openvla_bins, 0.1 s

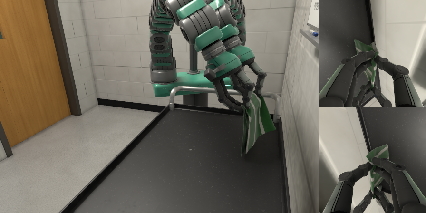R 222 -5 599, 50 87 6, -65 33 69, 0, tips 0 -8 145, 12 6 146, -12 7 147. L 285 -41 677, 44 90 0, 65 -32 -69, 0, tips 0 11 145, 12 -3 146, -12 -3 147. Camera 1252, -6 -92 -39

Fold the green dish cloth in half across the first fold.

120 131 136 124 131 124 0 128 128 128 128 128 128 128 128 128 120 131 135 124 130 125 0 128 128 128 128 128 128 128 128 128
